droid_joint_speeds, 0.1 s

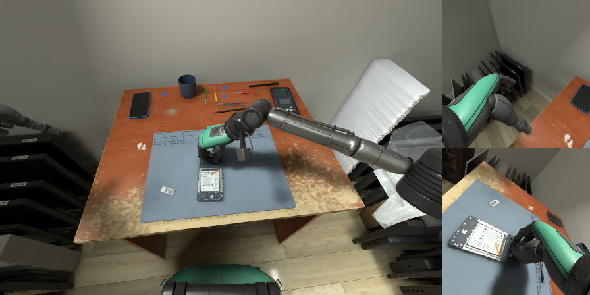R joints 65 32 -75 97 78 -53 -26, 462 31 783, 1 3 -100, 15 99 3, 0, tips 16 46 122, 22 54 122, 4 45 115, -9 33 67, -20 34 62. L joints -21 68 36 142 34 -97 113, 422 408 973, 47 -8 -88, -24 -97 -4, 96, tips 15 12 123, 21 -106 124, 4 -106 125, -13 -107 122, -28 -104 102. Torso joints 217. Base. Head 0 44. Camera 148 0 1258, 60 0 -80, 0 -100 0

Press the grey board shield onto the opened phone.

[-0.01, 0.02, 0.00, 0.04, -0.02, 0.00, 0.03, 1.00, 0.000, 0.000, 0.000, 0.000, 0.000, 0.000, 0.000, 0.000, 0.000, 0.000, 0.000, 0.000, 0.000, 0.000, 0.000, 0.00, 0.00, 0.00, 0.00, 0.00, 0.00, 0.00, 0.00, 0.000, 0.000, 0.000, 0.000, 0.000, 0.000, 0.000, 0.000, 0.000, 0.000, 0.000, 0.000, 0.000, 0.000, 0.000, 0.000, 0.000, 0.000, 0.00, 0.00, 0.00]
